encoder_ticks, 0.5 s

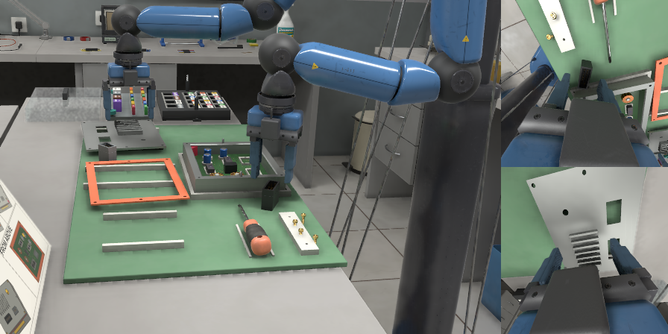R joints 6 30 60 0 -90 -101, 606 -268 936, 0 1 -100, 100 9 0, 93. L joints -9 -13 114 0 -102 71, 352 174 937, 0 0 -100, 89 -46 0, 54. Torso joints 832. Base. Camera 637 1238 1342, -21 -92 -34, -98 20 5
2113,2384,2733,2051,1026,899,93,1948,1903,3348,2046,893,2858,54,832,0,0,2048

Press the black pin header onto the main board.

2114,2393,2691,2048,1061,895,93,1948,1904,3347,2045,893,2858,54,832,0,0,2048
